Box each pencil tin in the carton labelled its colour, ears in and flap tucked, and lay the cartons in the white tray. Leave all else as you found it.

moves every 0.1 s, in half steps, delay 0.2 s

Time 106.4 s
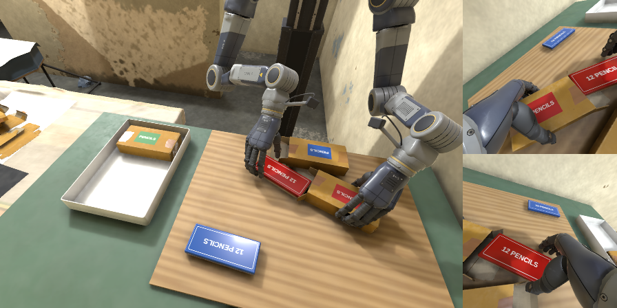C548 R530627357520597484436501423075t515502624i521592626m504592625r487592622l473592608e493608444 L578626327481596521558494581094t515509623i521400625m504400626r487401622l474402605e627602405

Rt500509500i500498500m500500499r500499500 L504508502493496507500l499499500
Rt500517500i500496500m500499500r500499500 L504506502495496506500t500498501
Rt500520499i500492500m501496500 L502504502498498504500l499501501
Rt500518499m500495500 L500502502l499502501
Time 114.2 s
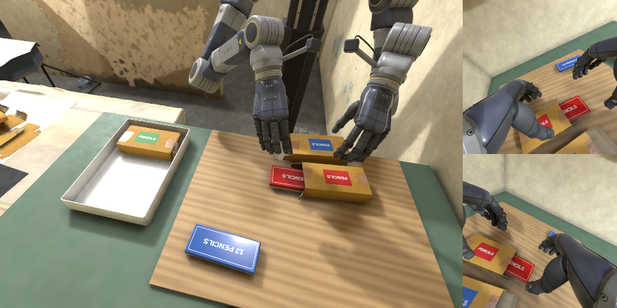C548 R534595353530595495486500401077t515500624i521592626m504592625r487593622l472594607e480596426 L566593347471596506520500598075t515501625i521411626m504409625r488410622l473406607e622603406

hold
R498504502t500504500i500497500m500497500r501496500l500497501 L502504502t500498500i500501500m500501500
R492520501500504502500t500505500i500499500m500499500 L510520499500498500500t500499500i500499500m499500500r500499500l500499500
R484538498500506502500t500501500i500501500r500499500l500498501 L517538496500494500500t500505500i500494500m500494500r500494500l500495498
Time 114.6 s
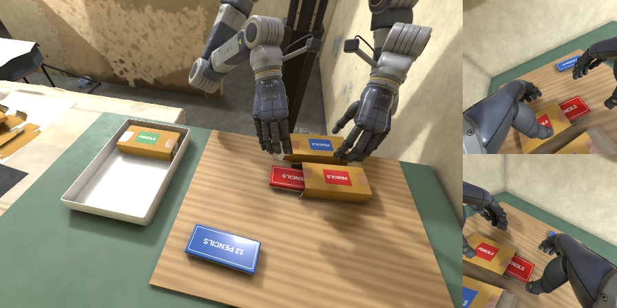C548 R534595353530595495486500401077t515501624i521592626m504592625r487593622l472594607e480596426 L566593347471596506520500598072t515498625i521411626m504410625r488410622l473409608e622603406

R478550498502508504500t500505500i500496500m500495500r500495500l500494501 L521548494500494500500t500508500i500491500m500492500r500492500l500493497
R474556497502510504500t500510500i500490500m500489500r500489500l500492501 L523552494500494500500t500506500i500494500r500494500l500495498
R472560495502510504500t500512500m500488500 L523554492498492500500t500508499i500494500m500492500r500492500l499494497
R474560495500510504500t500511500i500490500m500489500r500494500l500496500 L521554494498492500500t500506499i500495500m500493500r500493500l499495498
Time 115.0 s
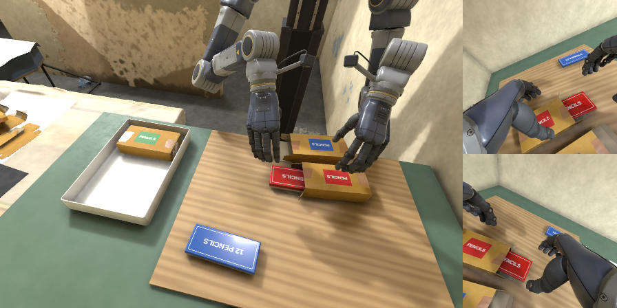C548 R530604352528596495481500402069t515505624i521589626m504589625r488588622l473588609e482600432 L569602346471596505517500599084t515503625i521404626m504404625r488404622l473403606e622606413

R482558498500508504500t500503500i500496500m500495500r500495500l500495500e512516536 L521548494500494500500t500508498i500493499m500492500r500493500l499494497
R490552501500506502500t500502500i500495500m500497500 L517538496500496500500i500495499r500495500
R496548500i500498500l500496500 L510520499t500503499
R502546500t500506499i500496499m500498500
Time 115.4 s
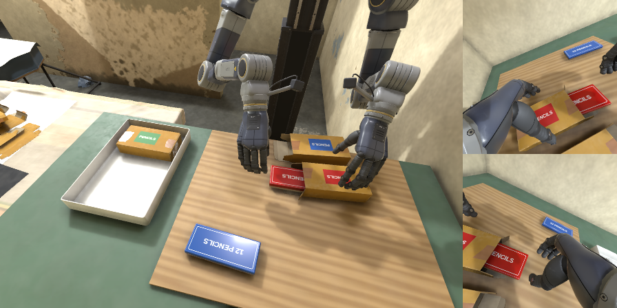C548 R524619351525597493474500403046t516516625i521578626m504577625r488577622l473580609e486605442 L574614344471596504512500599096t515511623i521396625m504395626r487395622l471396602e621610425

R504540502t499500500i500499500m500500501 L500498502
R502532502t499501500m500500501
R502516500m500501500
R502504502m500500499
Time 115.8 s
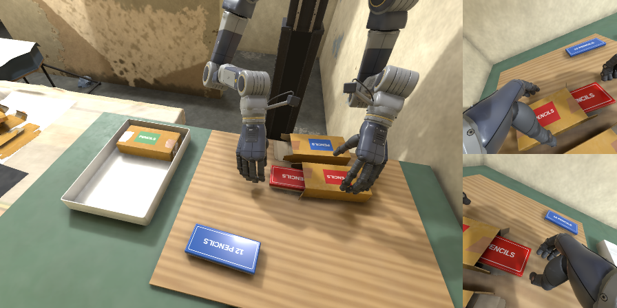C548 R525628350525597493474500403043t515518624i521576626m504576626r488576622l473578609e489607447 L575615344471596503511500599096t515512623i521395624m504394625r487393622l471396602e621610426

Ri500499500
hold
hold
hold
hold
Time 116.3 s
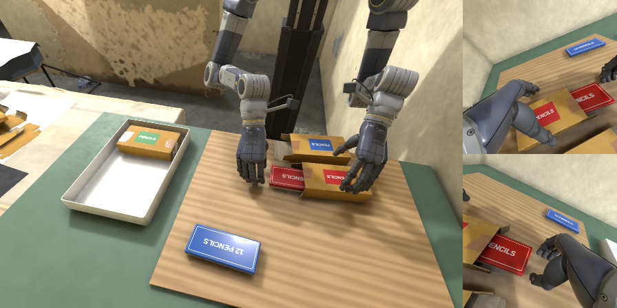C548 R525628350525597493474500403042t515518624i521575626m504576625r488576622l473578609e490608447 L574615344471596503511500599096t515512623i521395624m504394625r487393622l471396602e621610426

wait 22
R502500500 L500516502500498500500t500499500r500501500l501500500
R504502498 L500532502500496500500i500501501m500501500r500502500l500501500
R506502499 L502542502t500499501
R506502501 L502546500t500491501i500508501m500504500r500503500l500502501
R506502501 L500542500500498500500t500484502i500512501m500512500r500511500l500507504
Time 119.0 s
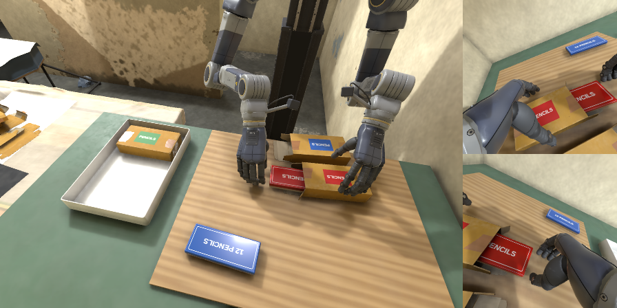C548 R525629350525597493474500403042t515518624i521575626m504576625r488576622l473578609e490607447 L574619344471596503510500600096t515511623i521395624m504395625r487395622l472397603e620611430

R506502501 L500534502t500486501r500511500
L502522502t500498502i500496499m500512500r500511500
Lt499492504i499498500m500499500r500499500l500499500
Lt498483505i499502501m500499500r500501500l499500500
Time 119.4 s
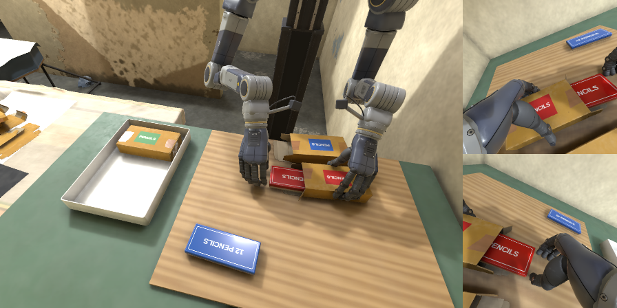C548 R527629350525597493474500403042t515518624i521575626m504576625r488576622l473578609e490607446 L574626343471596502509500600093t516511621i522402625m504402625r488402622l472400605e619611433

L500508504t497475505i499509502m500499500l500501500
L500506504t495483503i500504501m500502500r500502500l499501501
R504498500 L502504502t495490502i500503501r500503500l499502501
R519500496
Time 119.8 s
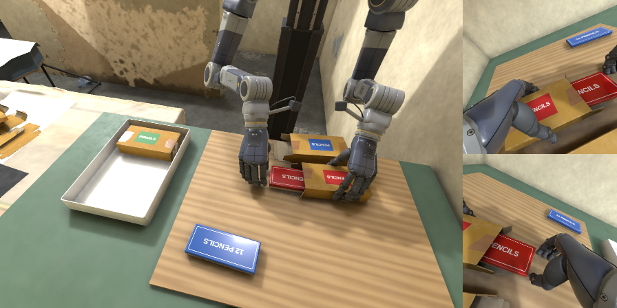C548 R527629350525597493474500403042t515518624i521575626m504576625r488576622l473578609e490607446 L575627343471596503509500600090t517507625i521401626m504402625r487402621l473399604e619611434

R533500494500498500500 L502502502t496490502i500505502r500504501l499501500
R543498495500496500500 L502502502t497488502l499499499
R547498495500496498500 Lt497486503i500507502l499497499
R547500493e497492472 Lt497484502i500509502r501503500l500504502
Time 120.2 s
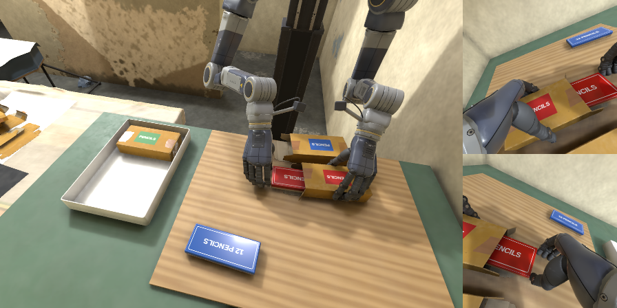C548 R531629349525597493475500403042t515518624i521575626m504576625r488576622l473578609e490606443 L574627343471596502509500600093t516508624i521398626m504402625r487403621l472400604e619611434

R543498493498498498500e497490472 Li500509502m500503500l501503502
R541498494498496496500 Lt496484502i500509502l500498499
R539500494 Lr500505501
R537500494498498496500 Ll500501500
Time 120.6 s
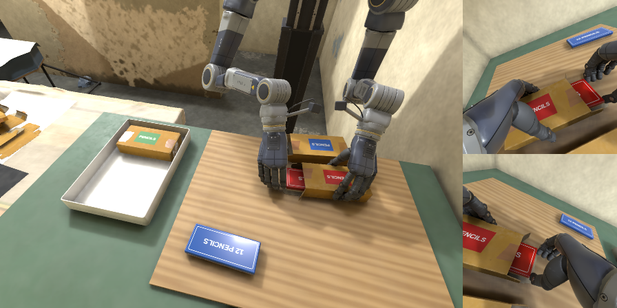C548 R540629347527596494477500403042t514518624i521575626m504576625r488576622l473578609e490605438 L575627343471596502509500600089t516506625i521400626m504402625r488403621l472400604e619612434

R533498496498498496500
R520500498
Lt498486503r500504500l499503502
hold
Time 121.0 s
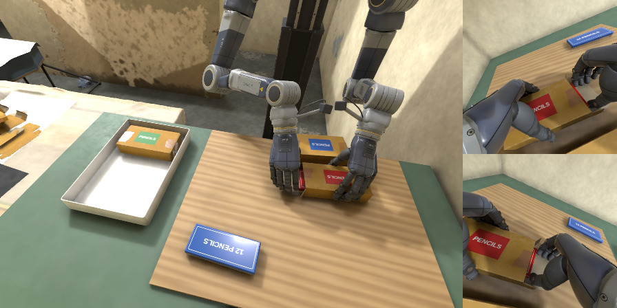C548 R549629346530595494479500402042t514518624i521575626m504576625r488576621l473578609e491604433 L575627343471596502509501600089t515506625i521401626m504403625r487403622l473399604e619611434

hold
R492480503500496498500 L500482502i500506502l499501500
R481456504500492498500t501496500i500504500m500504501r500505500l500504500 L500460502
R473440503500490498500t501490500i500510500m500510501r500510500l500507500 L498442500
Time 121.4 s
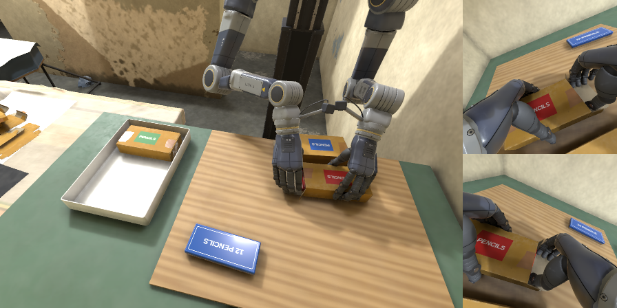C548 R549629346530595493479500402042t514518624i521575626m504576625r488576621l473578609e491604433 L575626343471596502509500600091t515508624i521401626m504403625r487403622l472399604e619611434

R469438507500490498500m500509500e473486487 L494436499498502500500t500487502m500504501r501505501l501502501
R459440506e471484489 L482440496500506500500t502488501i500502500m500502500r500501500l501503502
R453444507500498498500l500502500e473486493 L471444493500508500500r500499500
R456450515500502498500l500502500 L465450490500508500500t502513497i500489497m500502499r500502499l500505502
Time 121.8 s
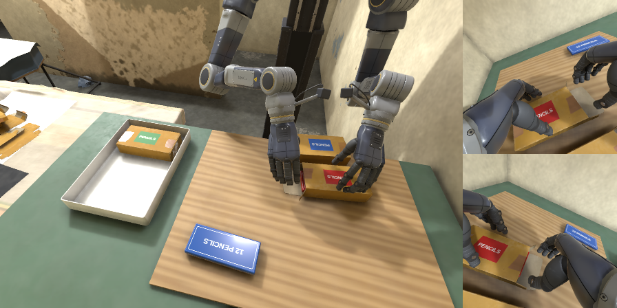C548 R543616346531595496486500401060t515510624i521584626m504585626r488585622l473585609e486601431 L574614343471596503510500600070t513493627i521409628m504406626r488407622l472401605e621610423

R474470515500504500500l500502500 L475470493t501507497i500496497m500504500l500503501
R493490509 Lt500510497i500497497m500504500r500503500l500503501
Rl500501500 L502498502500502502500t500501499i500503498l500502501
Lt500498500i500495499m500502500
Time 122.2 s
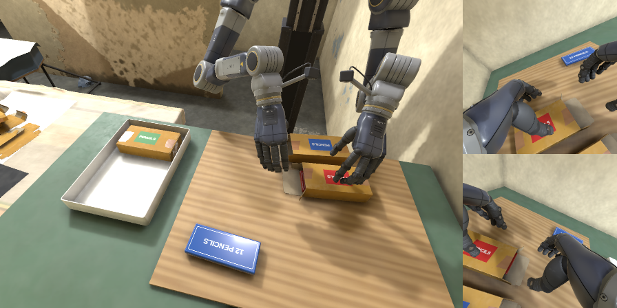C548 R536608348532595495484500401062t515508624i521585626m504585625r488586622l472587609e483600432 L568606341472596504514500599076t515497625i521405627m504408625r488409621l472406607e621607414

L502498502500500500500t500488501i500499501m500503500
L500500502t500499500i500500499m500501500
Lt500497500i500505500m500501500
L504506502t500503500i500501500m500497500r500498500l500499499
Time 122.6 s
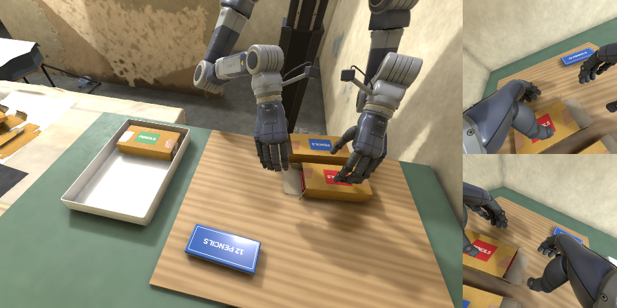C548 R536608349532595495484500401062t515508624i521585626m504585625r488586622l472588609e483600432 L568606341471596505515500599069t515493625i521405626m504412625r488410622l472408608e621607414

L510512505502498500500t500509501i500494501m500491501r500492500l500493497
L513518507t500516499i500491500m500485500r500490500l500489495
L515520506502498500500t500515498i500490499m500486500r500487500l499490495
L513520506502496500500i500493498r500492500
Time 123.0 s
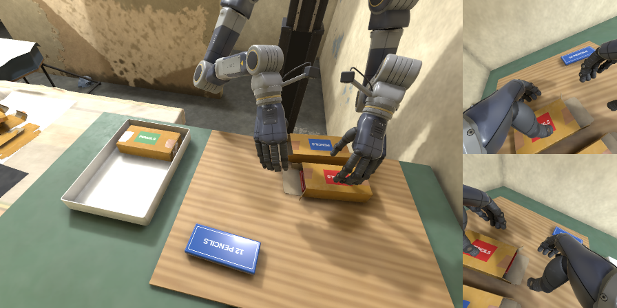C548 R536608349532595495484500401062t515508624i521585626m504585625r488586622l472588609e483600432 L569608342471596505514499599079t515499626i521404626m504406626r488405622l472404607e621608417

L513522506r500495500
L513522506500498498500
L513520506502496498500
L513522506
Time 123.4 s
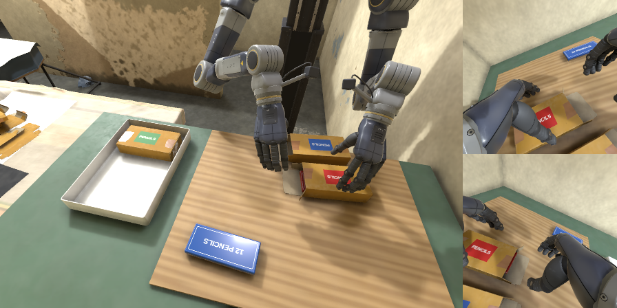C548 R536608349532595495484500401062t515508624i521585626m504585625r488586622l472588609e483600432 L572612342471595506512498599096t515511624i521396625m504395626r488395622l472400604e621609421

L513522506502498500500
L510526505502498500500
L506532505t500496501i500502501m500501500r500501500l500502501
L504536502t500487501i500514501m500509500r500509500l500505503
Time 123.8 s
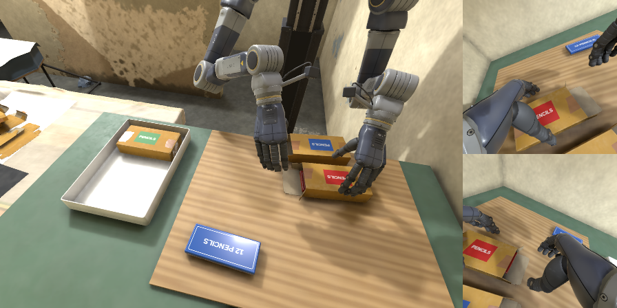C548 R536608349532595495484500401062t515508624i521585626m504585625r488586622l472588609e483600432 L575617343471596507510496599096t515511623i521395624m504395626r488394622l472400604e621610425

L502534502t500486501i500515501m500511500r500511500l500505503
L500524502t500489500i500512500m500511500r500511500l500504502
Lt500497501i500499501m500498500r500500499l499500500
Lt499489502i500502501m500498500r500499500l499501501
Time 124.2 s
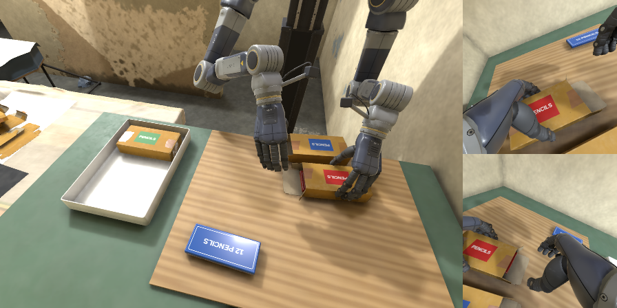C548 R536608349532595495484500401062t515508624i521585626m504585625r488586622l472588609e483600432 L575625343471595507510496599088t515506624i521404625m504403625r488403622l473403606e619611431

Lt498482502i500506502m500499500r500501500
L500502502t498479502i499509501m500504500r500503501l499501501
Lt499479502i499510501l499500500
Lm500504500l500501500
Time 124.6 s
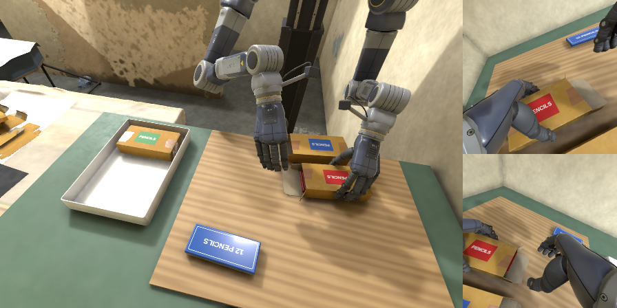C548 R536608349532595495484500401062t515508624i521585626m504585625r488586622l472588609e483600432 L575626343471596507510496599087t516504624i521403626m504402625r487403622l473402606e619611431

Lr500502500l500503501
Lt498480501i500509501
Ll499503502
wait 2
L502496502r501502500l499500500
L502490502
L500482502
L500474502
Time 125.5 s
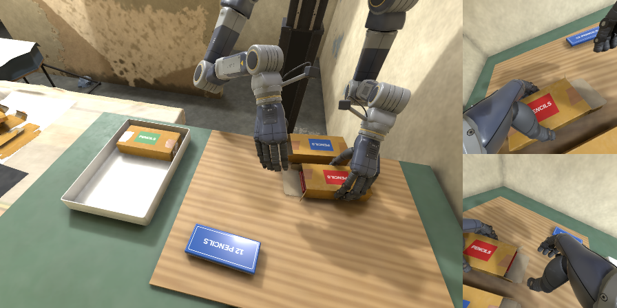C548 R536608349532595495484500401062t515508624i521585626m504585625r488586622l472588609e483600432 L576625343471596507510496599086t516503624i521403625m504402625r487403622l473403606e619611431

L500470502
L500472502t499482501r500503501l501500500
L500482502
hold
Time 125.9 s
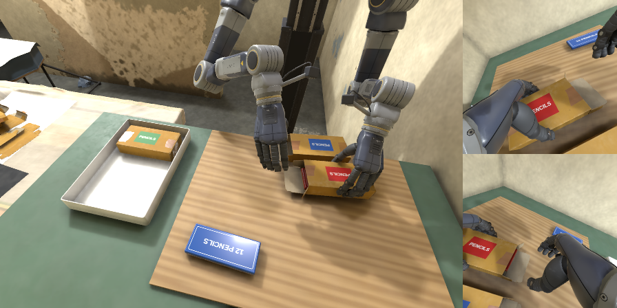C548 R536608349532595495484500401062t515508624i521585626m504585625r488586622l472588609e483600432 L576620343471595507510496599086t515503624i521403625m504402625r488403621l472402606e620611427

Lr500502500l499502501
hold
hold
R499486510500502500500 L494484497500502500500
R498474518500506502500 L489468495498504500500
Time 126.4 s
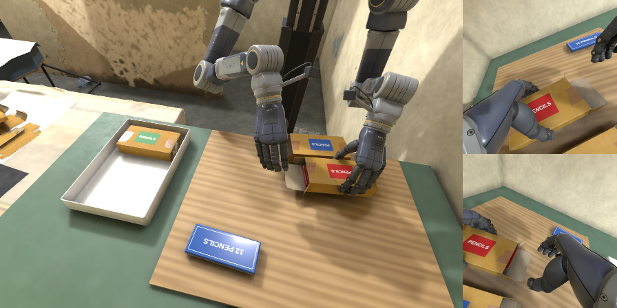C548 R536608349532595495484500401062t515508624i521585626m504585625r488586622l472588609e483600432 L575619343471595507510496599086t515503624i521402625m504402625r487402622l472402605e620611427

R498470520500506502500 L485460492498506500500
R500474520500504502500 L485460492500508500500
R501484512500502502500 L485458490500508500500
R500494504 L485458490500508500500
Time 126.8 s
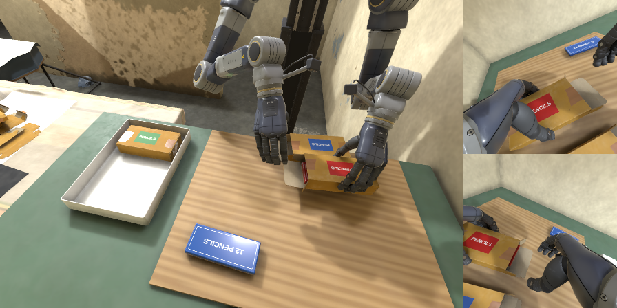C548 R535603352531595494481500402062t515508624i521585626m504585625r488586622l472588609e483600431 L573612342472596507513496599086t515503624i521402625m504402625r487402622l472402605e621608418

R500498502 L485458492498508500500
L483458492498508500500
L485460492498508500500e507478456
L489466495500506500500
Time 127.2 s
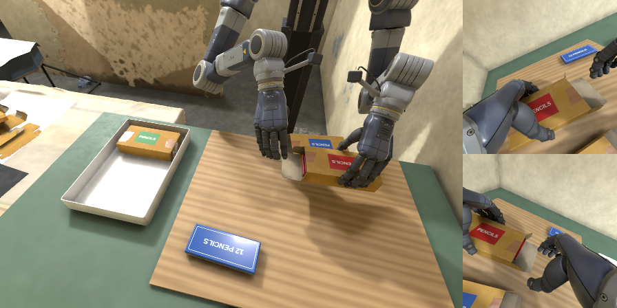C548 R535602353530595494480500402062t515508624i521585626m504585625r488586622l472588609e483599430 L569603340473596509520497598086t515503624i521402625m504402625r487402622l472402605e622605408

L494480497
hold
hold
L500498502
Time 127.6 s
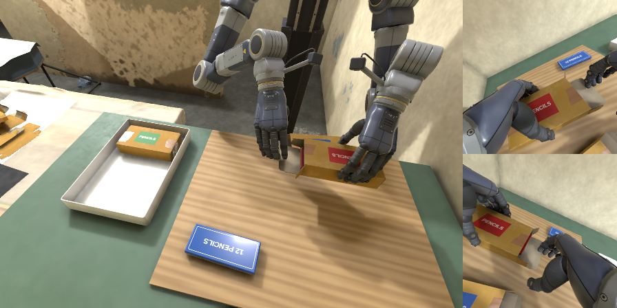C548 R535602353530595494480500402062t515508624i521585626m504585625r488586622l472588609e483599430 L567598338473596510523497597086t515503624i521402625m504402625r487402622l472402605e622602403

hold
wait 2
R516498500
R535498496500500498500 Li500511501r500503500l501502501
R541498494
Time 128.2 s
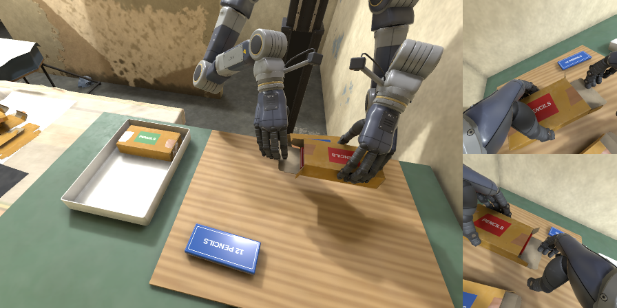C548 R535602353530595494480500402062t515508624i521585626m504585625r488586622l472588609e483599430 L567598338473596510523497597086t515503624i521402625m504402625r487402622l472402605e622602403

R535496494498500496500t500505500i500497500m500496500r500496500l500496500
R513494489i500496500m500495500r500495500l500495500
R490492485499500494500t500505500m500495500r500495500 Li500510502l500503501
R485494476499500494500t500504500i500496500m500495500r500495500l500496500
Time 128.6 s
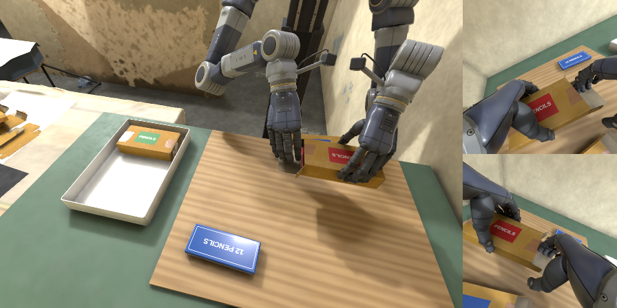C548 R543601350532594494480500402056t515511624i521583626m504582625r488583622l473584609e485598425 L567598338473596510523497597086t515503624i521403625m504402625r487403621l473402606e622602403

R489498469499502494500t499504500i500495500m500495500r500495500l500496500
R501498470t499499500i500495500l500496500e494488483 Lr500503500l500501500
R505498476498500498500t500501500i500499500m500499500l500497500 Ll500504502
R487498487t501508499i500496499m500498499r500499500
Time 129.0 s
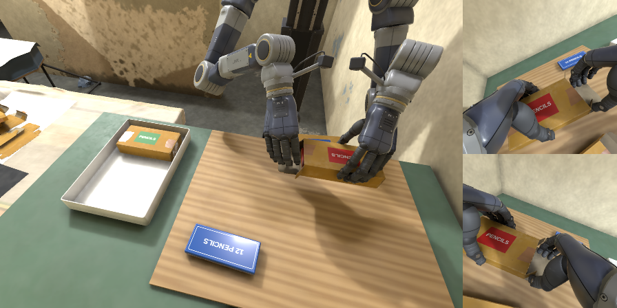C548 R541600344536593493479501402047t515515624i521577626m504577625r488577622l473580609e484596423 L567598338473596510523497597086t515503624i521403625m504402625r487403621l473403606e622602403

R466498494t501515498i500493499m500497499
R455498489500494500500t501518497i500491498m500495499 Lr500504501l500501501
R458498479500484500500t499497501i500501501m500500501 Ll500502501
R470500464500474500500
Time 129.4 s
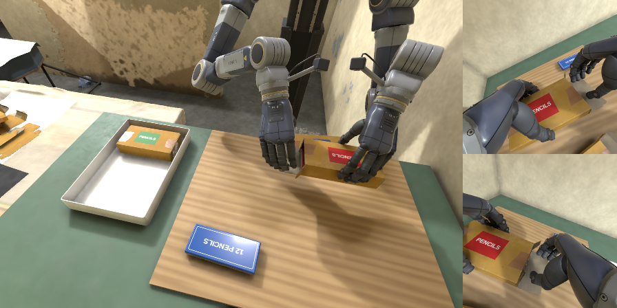C548 R536600341537593493482500402030t516527623i521571625m504574624r488576622l473578609e482595424 L567598338473596510523497597086t516503624i521403626m504402625r487403621l473403606e622602403

R485500456500468500500 Lr500502500l500503501
R503498458498466500500t500496500i500502500
R516498468498468500500
R524498487498480500500
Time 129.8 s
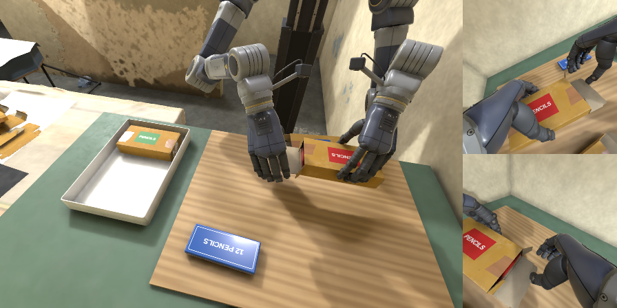C548 R532601332537593502505501400041t514519625i521575626m504575625r488576622l473578609e479590419 L567598338473596510523497597086t515503624i521403626m504402625r487403621l473404606e622602403

R526498503500492500500e501492490
R518498516500500500500
R510498521498506500500
R501500524500514500500 Lt497481501i501511501r500503500
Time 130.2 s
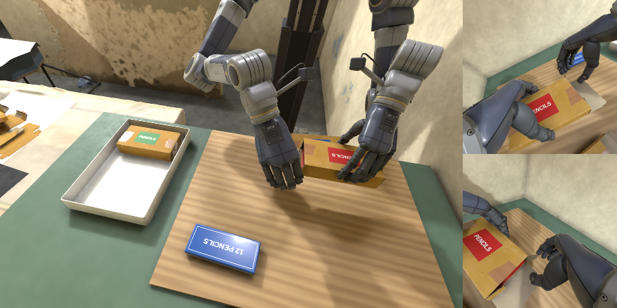C548 R536600331537593506514500401041t515519624i521575626m504575625r488576622l473578609e479587415 L567598338473596510523497597086t515503624i521403626m504402625r487403621l473404606e622602403

R495500524500520500500
R497500526500526500500
R503498528500532500500
R511498531500532500500
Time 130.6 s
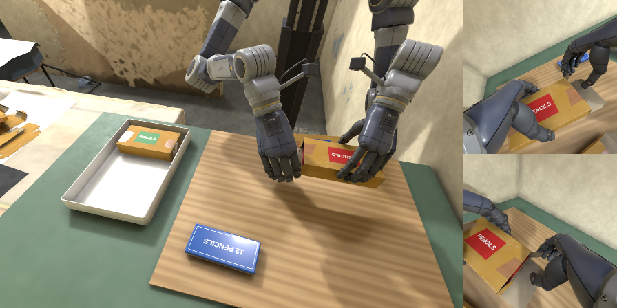C548 R536601336537593500499500400041t515519624i521575626m504575625r488576622l473578609e480592420 L567598338473596510523497597086t514504624i521403625m504402625r487403621l473404606e622602403

R519498530500526500500
R523500527500516500500
R522500521 Lt499481501i500510501r501504501
R513498511
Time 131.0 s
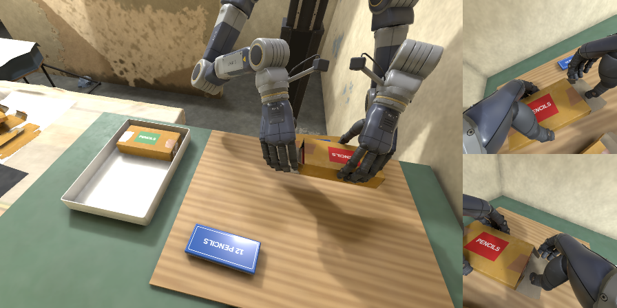C548 R539600341537593492481500402042t515519624i521575626m504575625r488576622l473578609e483595423 L567598338473596510523497597086t514504624i521403625m504403625r487403621l473404606e622602403

R501498506
R485498512502498504500e488494501 Lt500481502r500502500
R468496521503500510500
R453494525502500514500
